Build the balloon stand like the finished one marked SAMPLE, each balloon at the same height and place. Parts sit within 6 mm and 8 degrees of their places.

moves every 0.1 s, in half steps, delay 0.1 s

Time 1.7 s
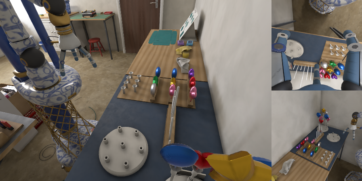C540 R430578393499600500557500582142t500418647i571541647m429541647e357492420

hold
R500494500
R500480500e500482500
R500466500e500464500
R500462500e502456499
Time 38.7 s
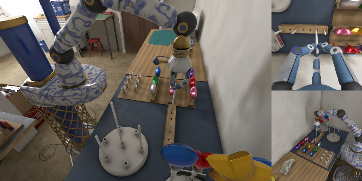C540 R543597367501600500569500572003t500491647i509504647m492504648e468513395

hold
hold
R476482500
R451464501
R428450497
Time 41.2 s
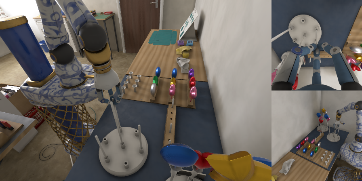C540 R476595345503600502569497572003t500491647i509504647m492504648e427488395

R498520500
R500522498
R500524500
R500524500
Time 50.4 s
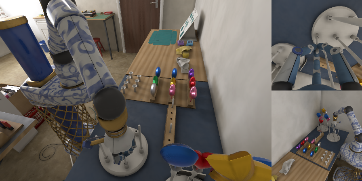C540 R486620304499600501524499597003t500492647i508505648m491504647e448513362

R500524498
R498526500e512510498
R498524500
hold
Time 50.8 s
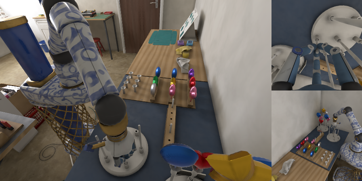C540 R486625304499600501524499597003t500492647i508505648m491504647e450515361

R500504500
hold
R500500500
Rt500501500i499499499m502500499
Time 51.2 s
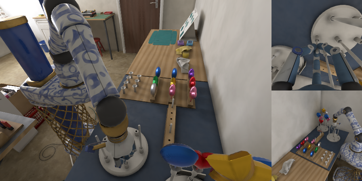C540 R486626304499600501524499597003t500492647i508505648m491504647e451516361

Rt500501500i499500500m501500500
Rt500499500i500500499m499500500
Ri500500499
R500496500t500498499i501501499m499501499
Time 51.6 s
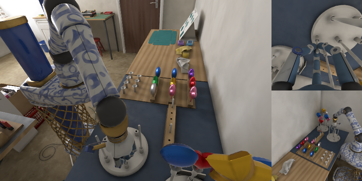C540 R486626304499600501524499597006t500491647i510505648m489505648e451516361

R500480500t500497500i502501500m499501500
R500460500t500494500i505503500m496503500
R502444500t500490500i508505499m492505499
R506436501
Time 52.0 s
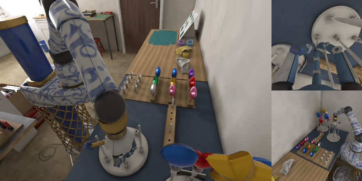C540 R486620304499600501524500597013t500486647i513507647m487507648e450514362

R520424500t500494500
R536414499m498502500
R554412504t500499500
R563418511500500500500
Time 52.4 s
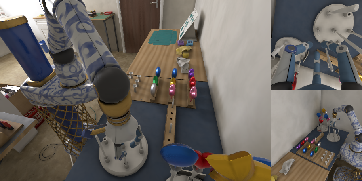C540 R491604304499600500524500597027t500479647i519511646m481510646e448510365

R575436523
R583456534
R587484545
R585508554500500498500
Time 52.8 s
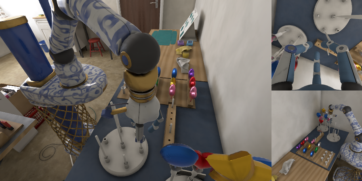C540 R507592309499600500524500597027t500479647i519511646m482511647e453512368

R580530559
R572546562
R562556562
R554564561
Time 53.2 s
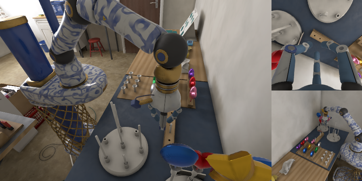C540 R524599322499600500524500597027t500479647i519511646m482511647e461516372

R548570560
R543574557e535526526
R535564548
R525548536500500498500
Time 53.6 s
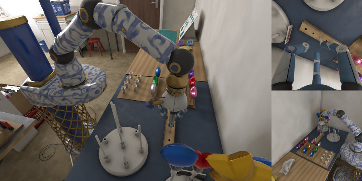C540 R533614334499600500524500597027t500479647i519511646m482511647e469522376

R512526520
R503508508
R500500502
hold
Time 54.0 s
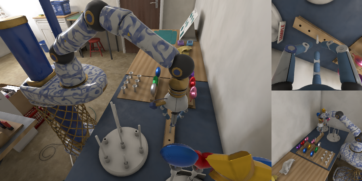C540 R535619338500600500524500597027t500479647i519511646m482511647e471524379

R500502500
R498514500
R498528500
R498536500
R498538500
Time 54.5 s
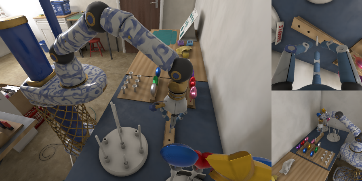C540 R535622338500600500524500597027t500479647i519511646m482511647e472525378

R498536500
R498532500
R498518500
hold
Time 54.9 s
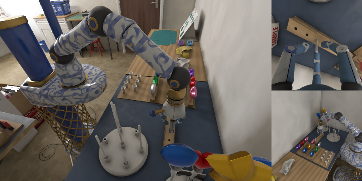C540 R535630339500600500524500597027t500479647i519511646m482511647e473529377

R500500500
hold
Rt500510500i491495500m508495500
Rt500513500i491495501m509495501
Ri491495501m509495501
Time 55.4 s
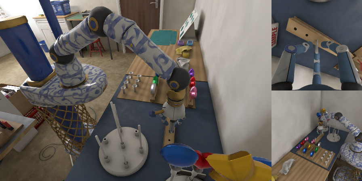C540 R535630339500600500524500597024t500480647i518510647m483510647e474529377

Ri493496499m507496499
hold
Rt500502499i495497498m505497498
Rt500503499i492496497m507496497
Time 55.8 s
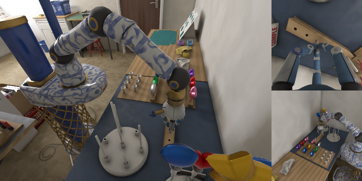C540 R535630339500600500524500597005t500491647i510505648m490506648e474529377

Rt500504498i490495496m509495496
Rt500505498i487495495m511494495
Rt500506497i486495493m513494493
Rt500507497i485495492m515494492
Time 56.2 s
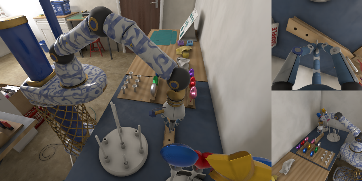C540 R535630339500600500524500597003t500491647i509504648m491504648e474529377

hold
hold
R500484500
R500470500
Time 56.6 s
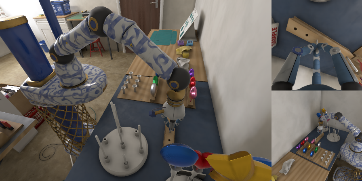C540 R535630339500600500524500597003t500491647i508504648m491504648e474529377

R498462500
R498462498
R500462498
R500466500
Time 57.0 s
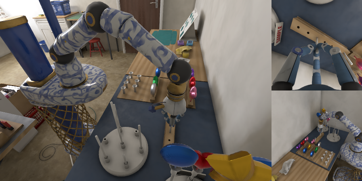C540 R535622338500600500524500597003t500491647i508504648m491504648e472525378

R498480500
hold
R500498500
hold
R498496500
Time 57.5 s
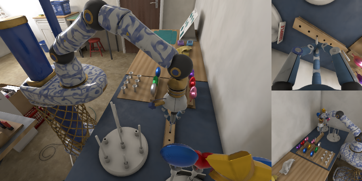C540 R535619338500600500524500597003t500491647i508504648m491504648e471523378

R494476503
R485452509
R465440521
R443442531500500502500
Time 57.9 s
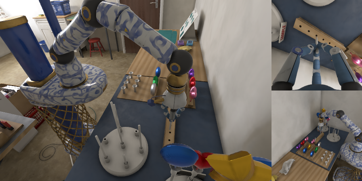C540 R533614339500600500524500597003t500491647i508504648m491504648e469520379

R425456536
R415474534503500504500
R410496520e447450524
R407516505
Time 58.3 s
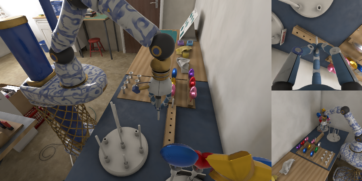C540 R519604346500600500524500597003t500491647i508504648m491504648e457505385

R416536485
R429548468
R447548463
R464538470500500502500
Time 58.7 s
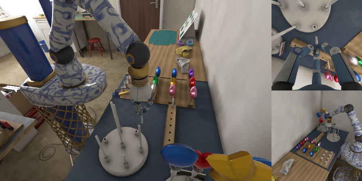C540 R503609345499600501524499597003t500491647i508504648m491504648e450500385

R481522483
hold
hold
hold
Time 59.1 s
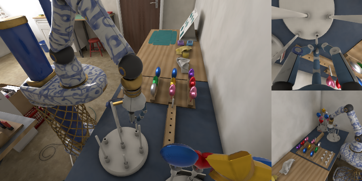C540 R497616339498600501524499597003t500491647i508504648m491504648e450502382

R496508501502500500500
R492518501504500499500
R492522501
R498520500
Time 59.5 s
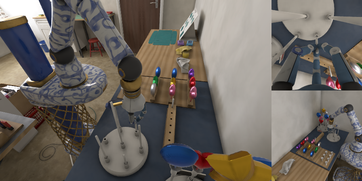C540 R496617340498600502524498597003t500491647i508504648m491504648e451502381

R500522500
R500524500
R500524500
R500522500
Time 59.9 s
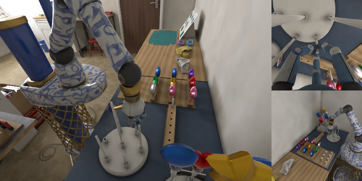C540 R495623340499600503524497597003t500491647i508504648m491504648e452504379

R500516500
hold
hold
Rt500501500i499500499m502500499
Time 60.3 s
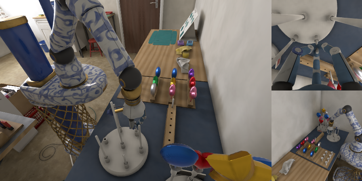C540 R495626340499600503524497597003t500491647i508504648m491504648e454506378

Rt500501500m501500500
Rt500499500i500500499m499500500
R500496500i500500499m499500500
R500478500t500498500i501501500
R500458500t500497499i502501500m498501499
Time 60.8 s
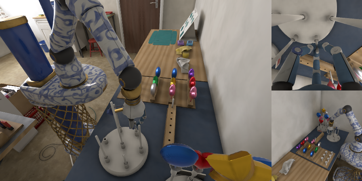C540 R495626340499600503524498597006t500490648i510505648m489505648e453506378

R503444506t500495500i505503500m496503499
R511440514t500490499i508505499m492506499
R534444532500500500500
R556454551
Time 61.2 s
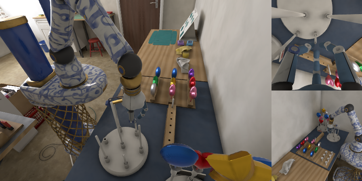C540 R497614342499600503524498597019t500482647i515508647m484508647e449501382

R574474562
R585492564498500498500e538516532
R591508563e548526530
R589516563e553532523
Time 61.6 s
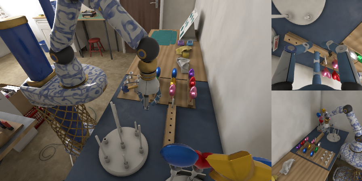C540 R511609353499600502524499597027t500479646i519511647m481511647e453501388

R588522561e553538521
R588524559500500498500m501500499
R588526559
R584526558498500498500
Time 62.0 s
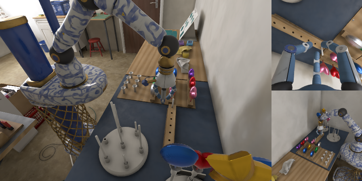C540 R532614367499600501524499597027t500479646i519511647m481511647e465510393

R572524550
R556518539
R532510521
hold
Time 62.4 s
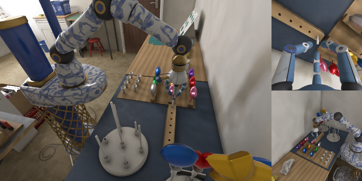C540 R546619377499600500524500597026t500479646i519511647m482510646e475520397

hold
hold
hold
R498514498
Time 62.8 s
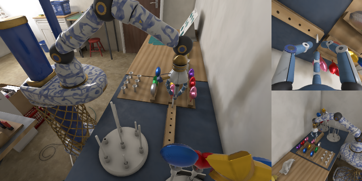C540 R546619377500600500524500597026t500479646i519511647m482510646e475521398

R496528499
R496536499
R496538501
R496536501
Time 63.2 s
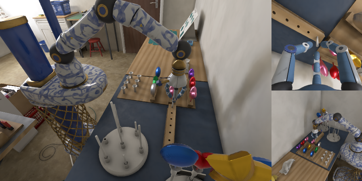C540 R545625377499600500524500597026t500479646i519511647m482510646e476522397

R498532498
R498518498
R498506500
hold
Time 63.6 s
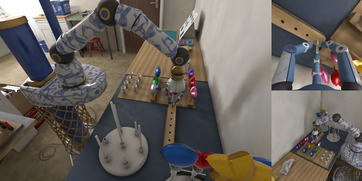C540 R545630377500600500524500597026t500479646i519511647m482510646e478525397

R500500500
Rt500510501i491495500m508495501
Rt500513500i491495501m509495501
Ri490494500m509495501
Ri493496499m507496499
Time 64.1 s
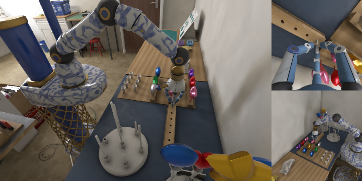C540 R545630377500600500524500597019t500483647i516509647m485509647e478525397

hold
Rt500502500i494497498m505497498
Rt500503499i492496496m508496496
Rt500505499i489495495m510495496
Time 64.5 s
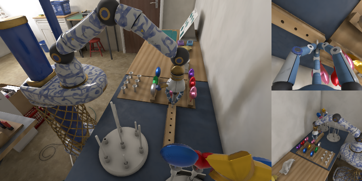C540 R545630377500600500524500597004t500491647i509505648m490505648e478525397

Rt500506498i488495493m512495494
Rt500507497i486495492m514494493
Rt500507496i485495491m515494491
hold
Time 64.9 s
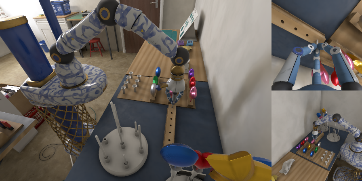C540 R545630377500600500524500597003t500492647i509505648m491504648e478525397

hold
R500484500
R498470500
R498462500
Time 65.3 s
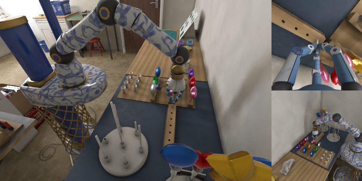C540 R545629377500600500524500597003t500492647i509505647m491504647e477524397

R498462500
R500462498
R498466498
R498478500
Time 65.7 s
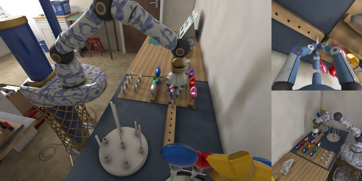C540 R545620377500600500524500597003t500492647i509505647m491504647e475521397

hold
hold
hold
R473486495
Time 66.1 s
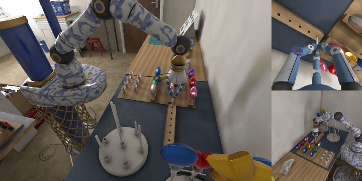C540 R544618377500600500524500597003t500492647i509505647m491504647e474519397

R444470492
R419454488
R410448484
R403450481e426432507
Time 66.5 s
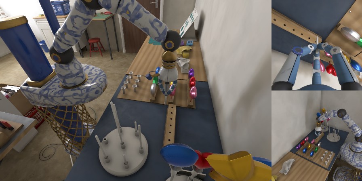C540 R535613375500600500524500597002t500492647i509505647m491504647e466510397

R400452477e423438510
R400454477
R398458474
R397462470
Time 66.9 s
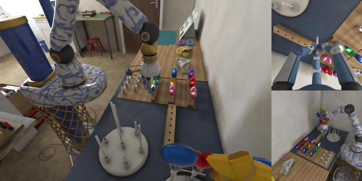C540 R512602370501600500524500597002t500492647i509505647m491504647e450497399

R396466466
R398472462
R397476460
R398480455
